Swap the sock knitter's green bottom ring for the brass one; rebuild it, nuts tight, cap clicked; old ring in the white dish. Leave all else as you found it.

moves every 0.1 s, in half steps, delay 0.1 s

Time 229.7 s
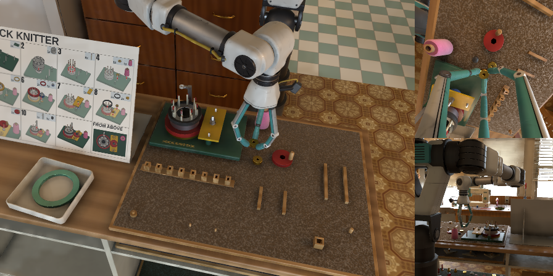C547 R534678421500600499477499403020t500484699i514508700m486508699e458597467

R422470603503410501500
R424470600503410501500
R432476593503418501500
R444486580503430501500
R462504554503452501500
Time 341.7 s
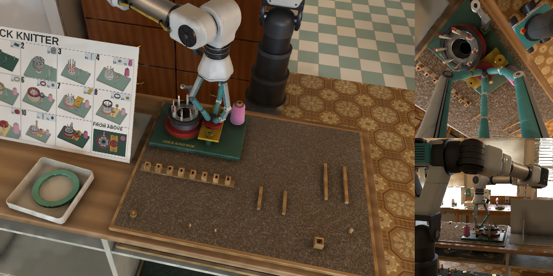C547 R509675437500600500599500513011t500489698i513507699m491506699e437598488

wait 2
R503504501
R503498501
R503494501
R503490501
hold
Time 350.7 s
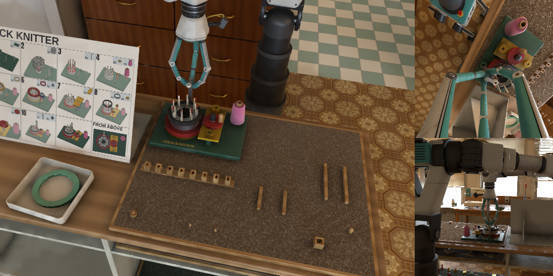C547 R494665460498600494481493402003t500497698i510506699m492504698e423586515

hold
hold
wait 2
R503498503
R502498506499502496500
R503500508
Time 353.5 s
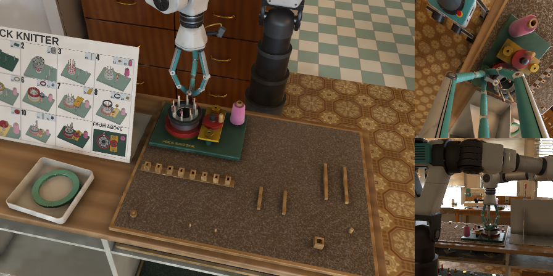C547 R494672460501600493481494402003t500497698i511506699m492504698e422589517

R503482501t500498500i501501500m499501500
R503468501t500498500i502501500m498501500
R503446501t500492500i505503500m495503500
R503430501t500485500i510506500m490506500
R503418501502500499500t500481501i513508500m486509501e496466508
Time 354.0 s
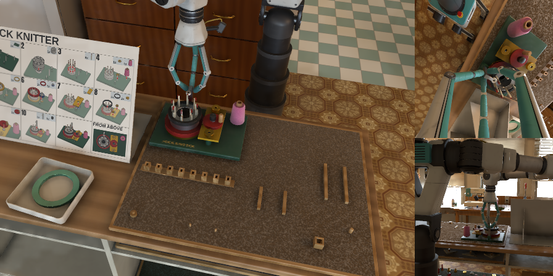C547 R494667460501600493481494402012t500492698i514508699m488506699e422588517

R503414501503500501500t500480501i515509500m484510501
R504414499505500502500t500485501i512507501m488507501
R504422499507500502500i506503500m494504500
R504440499509500501500i501500500m498501500
R504460499509500501500t500499500i498499500
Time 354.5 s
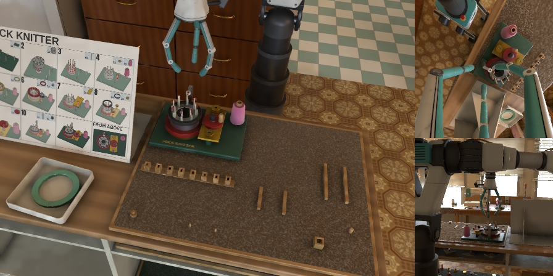C547 R494648460500600496481496402061t500465700i533519700m469518700e423580515

R504478501507500502500
R503490501
hold
hold
hold
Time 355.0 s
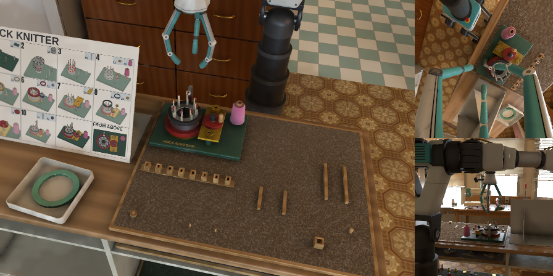C547 R494645460500600500481500402060t500464700i531518700m469518700e423579513

hold
hold
hold
hold
hold
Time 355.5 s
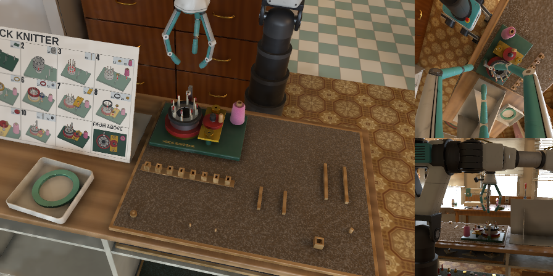C547 R494645460500600500481500402060t500464700i531518700m469518700e423579512

hold
hold
hold
hold
hold
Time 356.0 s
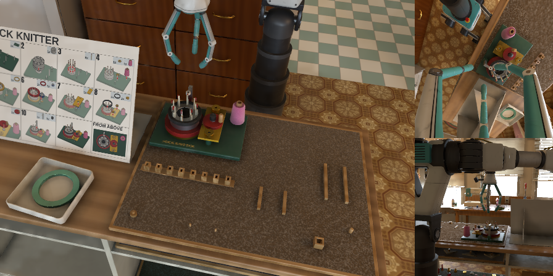C547 R494645460500600500481500402060t500464700i531518700m469518700e423579512

done
